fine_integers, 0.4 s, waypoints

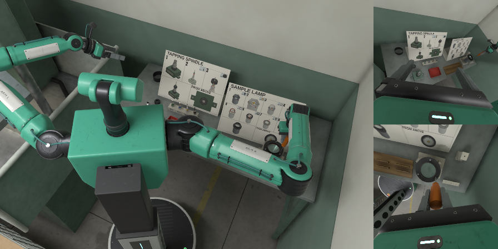R 168 -727 1085, -1 0 -100, -13 -99 1, 25. L 562 42 1345, 23 -78 -58, -85 -45 27, 110. Base. Camera -562 -188 2283, 59 -5 -81, -9 -100 -1
16845,-72721,108471,31299,-1977,-178,2487,56223,4243,134518,20694,-10566,8281,11000,0,0,0

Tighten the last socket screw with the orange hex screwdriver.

16864,-72522,108471,29182,11689,-176,0,56212,4310,134573,20680,-10561,8300,11000,1,1,-1
